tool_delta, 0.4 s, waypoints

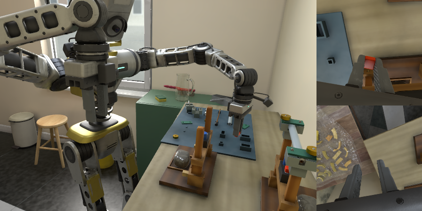R -133 190 463, 0 100 0, 44 0 90, 29. L 307 378 765, 0 100 0, -62 0 -78, 17. Base. Camera 532, 1 34 94, 100 -2 0

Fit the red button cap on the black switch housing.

R500500500 L510529487500501536484
